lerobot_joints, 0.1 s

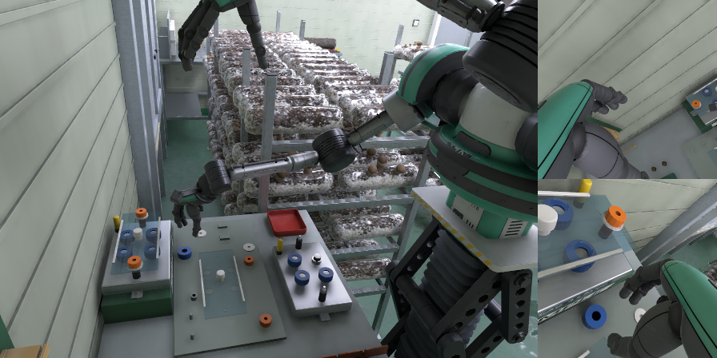R joints 41 18 -32 61 -2 -80 77, 606 -294 111, 2 2 -100, 55 -84 -1, 44, tips 15 17 124, 24 76 125, 6 77 125, -10 40 66, -22 39 59. L joints 121 5 -85 61 -98 91 -124, 533 -50 605, 0 0 -100, -100 0 0, 96, tips 15 12 123, 21 -106 124, 4 -106 125, -13 -107 122, -28 -104 102. Torso joints 447. Base. Camera 603 526 720, -22 -85 -48, -97 22 6
{"right_j1.pos": 40.6, "right_j2.pos": 18.2, "right_j3.pos": -31.8, "right_j4.pos": 61.0, "right_j5.pos": -1.9, "right_j6.pos": -80.2, "right_j7.pos": 76.8, "right_grip.pos": 46, "right_thumb_x.pos": 15.1, "right_thumb_y.pos": 17.2, "right_thumb_z.pos": 124.1, "right_index_x.pos": 23.8, "right_index_y.pos": 76.1, "right_index_z.pos": 125.1, "right_middle_x.pos": 6.4, "right_middle_y.pos": 76.6, "right_middle_z.pos": 125.1, "right_ring_x.pos": -9.7, "right_ring_y.pos": 39.9, "right_ring_z.pos": 66.3, "right_little_x.pos": -21.6, "right_little_y.pos": 38.7, "right_little_z.pos": 59.4, "left_j1.pos": 120.6, "left_j2.pos": 5.3, "left_j3.pos": -85.0, "left_j4.pos": 61.3, "left_j5.pos": -97.8, "left_j6.pos": 90.9, "left_j7.pos": -124.4, "left_grip.pos": 100, "left_thumb_x.pos": 15.0, "left_thumb_y.pos": 12.0, "left_thumb_z.pos": 123.1, "left_index_x.pos": 21.1, "left_index_y.pos": -105.7, "left_index_z.pos": 124.2, "left_middle_x.pos": 4.0, "left_middle_y.pos": -106.2, "left_middle_z.pos": 125.3, "left_ring_x.pos": -12.6, "left_ring_y.pos": -106.9, "left_ring_z.pos": 121.5, "left_little_x.pos": -28.1, "left_little_y.pos": -104.4, "left_little_z.pos": 102.2, "t1.pos": 446.9, "forward.pos": 0.0, "left.pos": 0.0, "turn_left.pos": 0.0}

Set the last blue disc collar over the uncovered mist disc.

{"right_j1.pos": 46.4, "right_j2.pos": 13.3, "right_j3.pos": -31.3, "right_j4.pos": 48.8, "right_j5.pos": -5.3, "right_j6.pos": -80.8, "right_j7.pos": 84.0, "right_grip.pos": 46, "right_thumb_x.pos": 15.2, "right_thumb_y.pos": 17.1, "right_thumb_z.pos": 124.1, "right_index_x.pos": 23.8, "right_index_y.pos": 76.1, "right_index_z.pos": 125.1, "right_middle_x.pos": 6.3, "right_middle_y.pos": 77.3, "right_middle_z.pos": 125.1, "right_ring_x.pos": -9.7, "right_ring_y.pos": 40.2, "right_ring_z.pos": 65.6, "right_little_x.pos": -21.4, "right_little_y.pos": 38.7, "right_little_z.pos": 59.4, "left_j1.pos": 120.6, "left_j2.pos": 5.3, "left_j3.pos": -85.0, "left_j4.pos": 61.3, "left_j5.pos": -97.8, "left_j6.pos": 90.9, "left_j7.pos": -124.4, "left_grip.pos": 100, "left_thumb_x.pos": 15.0, "left_thumb_y.pos": 12.0, "left_thumb_z.pos": 123.1, "left_index_x.pos": 21.1, "left_index_y.pos": -105.7, "left_index_z.pos": 124.2, "left_middle_x.pos": 3.9, "left_middle_y.pos": -106.2, "left_middle_z.pos": 125.3, "left_ring_x.pos": -12.6, "left_ring_y.pos": -106.9, "left_ring_z.pos": 121.5, "left_little_x.pos": -28.1, "left_little_y.pos": -104.4, "left_little_z.pos": 102.2, "t1.pos": 446.9, "forward.pos": -0.1, "left.pos": -0.1, "turn_left.pos": 0.0}
